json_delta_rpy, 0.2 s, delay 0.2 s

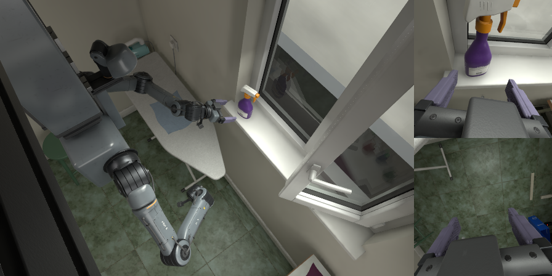R 236 -313 982, 0 0 -100, 0 -100 0, 94. L 578 -107 1351, 85 -18 -50, -20 -98 0, 94. Base. Camera 95 -651 2518, 24 37 -90, 82 -57 -2

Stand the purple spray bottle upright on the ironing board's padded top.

{"left": {"position": {"x": 24.1, "y": 1.0, "z": -14.9}, "rotation": {"roll": 0.0, "pitch": 0.0, "yaw": 0.8}}}
